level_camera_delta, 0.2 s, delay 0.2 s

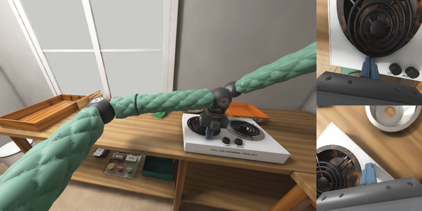R 350 379 594, -25 94 24, 69 0 72, 0. L 250 378 398, 0 100 0, 99 0 -16, 2. Base. Camera 463, 0 46 89, 100 0 0

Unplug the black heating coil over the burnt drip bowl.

R501502501500500500500 L498477496500500500498 B500500500
